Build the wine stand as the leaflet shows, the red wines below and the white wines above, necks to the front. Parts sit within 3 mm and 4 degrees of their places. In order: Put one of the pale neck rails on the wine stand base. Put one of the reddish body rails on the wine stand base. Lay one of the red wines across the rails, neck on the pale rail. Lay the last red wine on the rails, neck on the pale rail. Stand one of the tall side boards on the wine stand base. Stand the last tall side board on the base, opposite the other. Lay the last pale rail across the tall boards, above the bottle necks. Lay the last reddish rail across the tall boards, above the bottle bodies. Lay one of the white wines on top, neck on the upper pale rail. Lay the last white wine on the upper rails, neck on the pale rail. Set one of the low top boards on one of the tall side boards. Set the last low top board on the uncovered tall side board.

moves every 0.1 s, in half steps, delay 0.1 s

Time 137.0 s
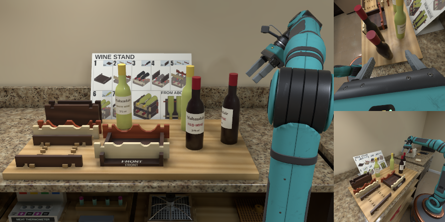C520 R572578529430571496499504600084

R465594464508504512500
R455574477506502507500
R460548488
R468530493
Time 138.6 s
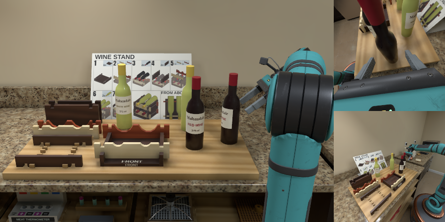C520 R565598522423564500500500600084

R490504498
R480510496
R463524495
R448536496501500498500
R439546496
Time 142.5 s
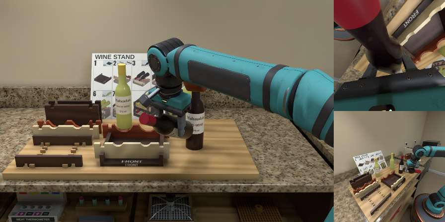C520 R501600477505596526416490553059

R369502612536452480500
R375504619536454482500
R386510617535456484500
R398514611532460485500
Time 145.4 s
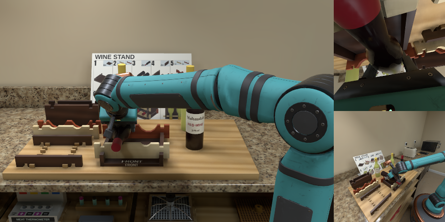C520 R463616513500576565400500500059

hold
hold
R503500499500500500510
R503498499500500500508
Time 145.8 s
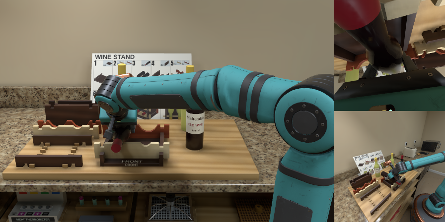C520 R463616513500576565400500500063

hold
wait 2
R502494496
R502488490
R503476477
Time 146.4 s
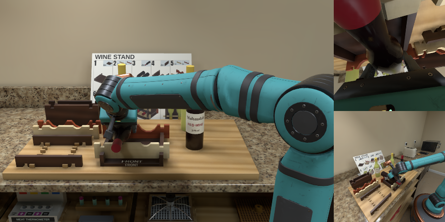C520 R463616513500576565400500500067

R503452456499502502500
R506426433497504501500
R521406407490514504500
R540398389480524507500
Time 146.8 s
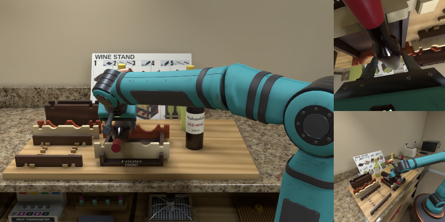C520 R463609506501577564400500501067

R569402381470534509500
R593414380462542513500
R617432390458548517500
R634444402453552519516
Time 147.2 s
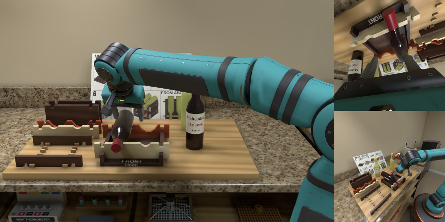C520 R474594489507586551402496519067

R644458419452554521500
R647468438450552522500
R639478458452550526500
R627482477457546525500
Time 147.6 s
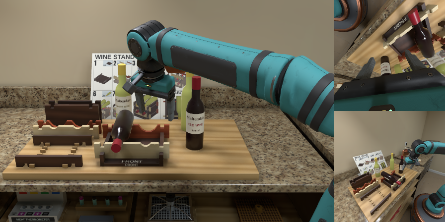C520 R496588476506596526412493547083

R614488491460542524500
R604490504463538526500
R598494515465536527500
R592494523467534527500
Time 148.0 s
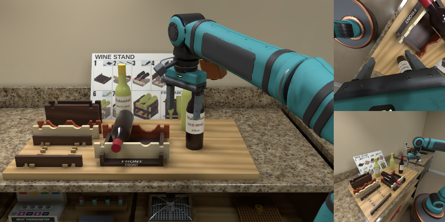C520 R514586475495600504426494567083

R588496534469534528500
R586498544470532531500
R584500554469532533500
R582502569469532537500
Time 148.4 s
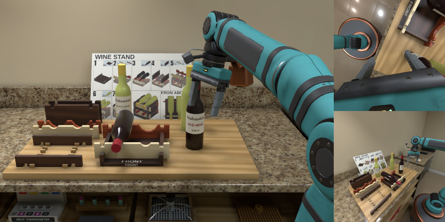C520 R527586480478597489441496580083

R579504587468534541500
R568508606469536548500
R557516623471536553500
R533526624475532555500
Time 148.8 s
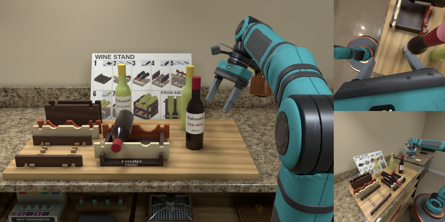C520 R539587494453586479457499590083

R504536614479528550500
R476544583486522540500
R456548549491516527500
R453542519
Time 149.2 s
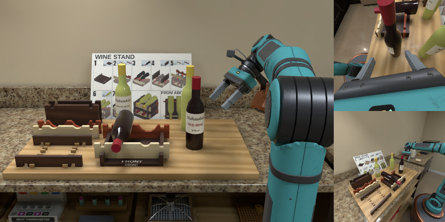C520 R540593512430568479471500596083

R460532503500504506500
R475518498
R486510496
hold
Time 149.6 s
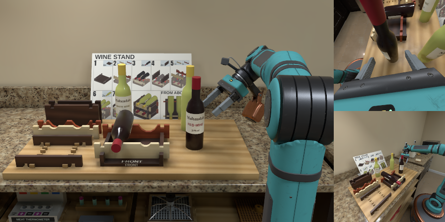C520 R534598513426564480474500597083

hold
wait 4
R497498497
hold
hold
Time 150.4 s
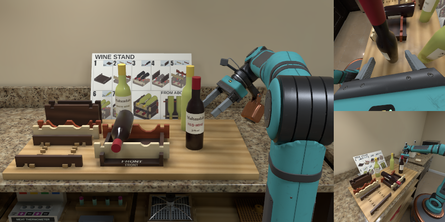C520 R533598513426564480474500597083

hold
R493504495
R483510493
R468526489
R452538486
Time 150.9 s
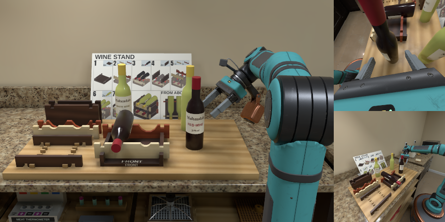C520 R532599513426564480474500597083

R444546483
R442544483
R454536485
R467526491
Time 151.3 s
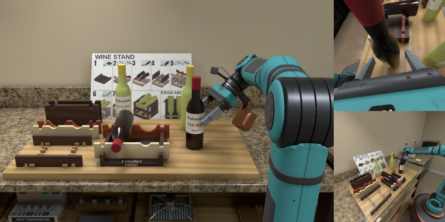C520 R525605511426564480474500597083

R483514493
R493506497500500500460
R497500497500500500460
R499498497500500500460
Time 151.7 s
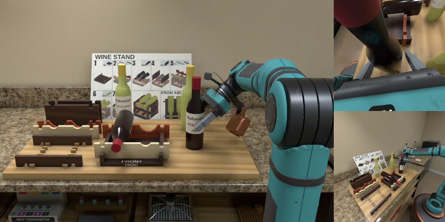C520 R520609510426564480474500597083

R501498498500500500460
R501496498500500500490
R501484498500500500490
R499470497501500498490
R499450497507494488500
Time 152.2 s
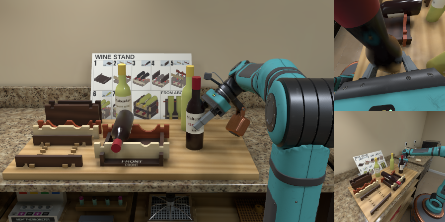C520 R520609510426564480474500597059

R494438498515486474500
R487436499528474458500
R478444500538466444500
R467458501545460439500
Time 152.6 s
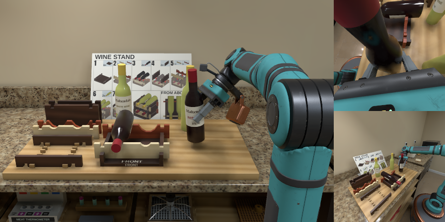C520 R520602510435574480468498595059

R458470502549456438500
R449480503552452442500
R442486504555448447500
R438492504557446450500
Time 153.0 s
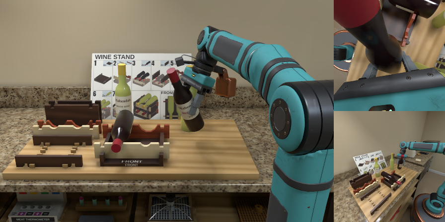C520 R514597510468594491445489583059

R431496504559446453500
R428502502560444455500
R423506503558442459500
R420514504557440461500
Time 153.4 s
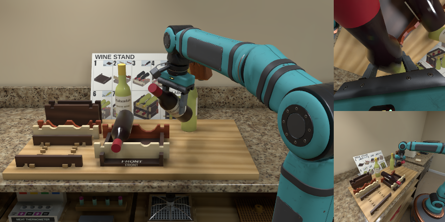C520 R504597511494598516420486558059

R419518503558438464500
R424526501554440468500
R432534498550444473500
R449542498540454477500
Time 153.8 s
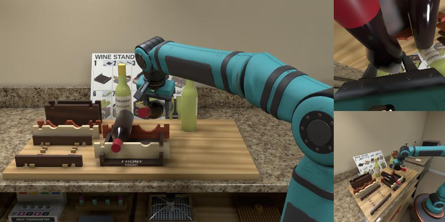C520 R491600513504589546404491525059

R466548499531464483500
R482544497519478491500
R493536497510488496500
R501522498
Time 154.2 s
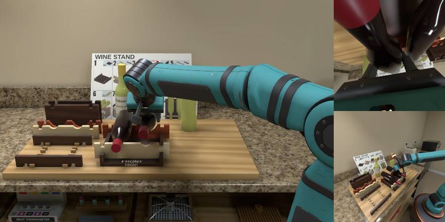C520 R484607513501578563400500502059

hold
hold
R502496496
hold
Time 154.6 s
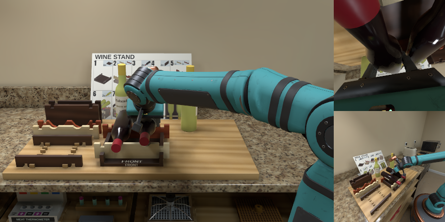C520 R484611513500577564400500500059

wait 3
R503494499
hold
hold
R504502500502500501500
R504510500
R504518500
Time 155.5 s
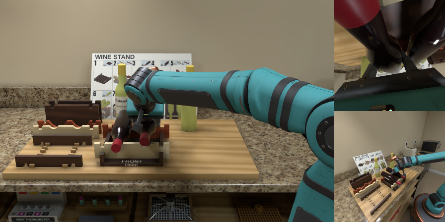C520 R484611513500577564400500500059

R503522499503500499500
R502520496
R502514496
R502506496
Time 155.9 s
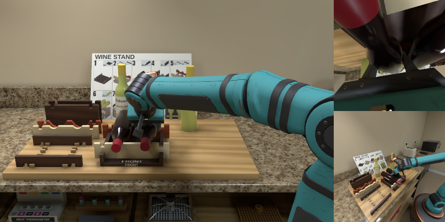C520 R484615513500576565400500500059

hold
hold
R503500499500500500510
R503498499500500500509
hold
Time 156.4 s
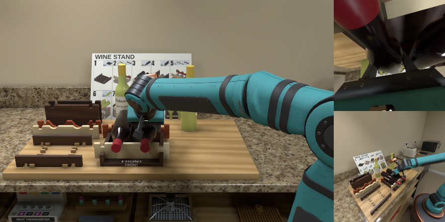C520 R484616513500576565400500500061

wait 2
R501496498
R500490489
R500478478
R501458461
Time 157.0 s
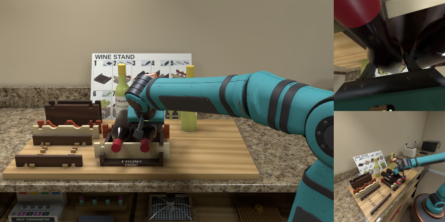C520 R484616513500576565400500500068

R499438450498496499500
R489426452494488489500
R474424468485478479500
R448428500475464466500
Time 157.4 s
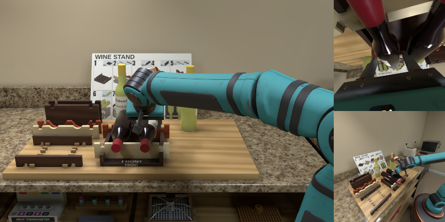C520 R484608507500576564400501498068

R421434530469454459500
R399444556466446458500
R387454570465442459464
R381464578463438465500
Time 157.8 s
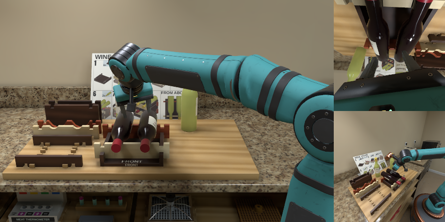C520 R474597509503585553405519475068

R376472585463436469500
R375482587465436475500
R372490590465434479500
R372496590466434484500
